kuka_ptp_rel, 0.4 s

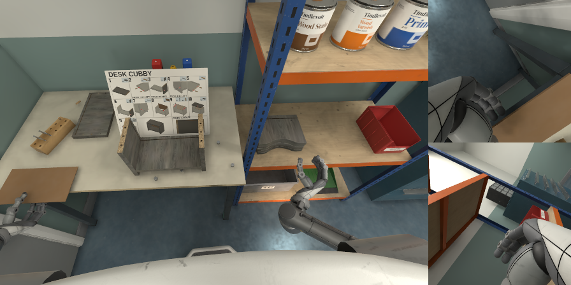R joints -6 40 -48 101 100 88 31, 454 -397 908, 98 0 21, 0 -100 1, 46, tips 14 20 134, 25 82 135, 6 82 135, -12 83 132. L joints 26 70 -111 50 -98 -47 31, 432 687 808, 100 -3 0, 0 0 100, 46, tips 14 -20 134, 25 -82 135, 7 -82 135, -11 -83 132. Torso joints 882. Base. Head -5 56. Camera 124 -4 1569, 56 -5 -83, -9 -100 0

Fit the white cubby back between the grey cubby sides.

R: GRIP(46.1)
L: PTP_REL {A1 0.00, A2 0.25, A3 0.13, A4 0.66, A5 0.22, A6 0.10, A7 -0.56}
L: GRIP(44.5)
L: SET_thumb({thumb_x 0.5, thumb_y -2.1, thumb_z -0.4})
L: SET_index({index_x -0.1, index_y 1.1, index_z 0.0})
L: SET_middle({middle_x -0.2, middle_y 1.5, middle_z -0.2})
L: SET_ring({ring_x 0.0, ring_y 1.9, ring_z 0.0})
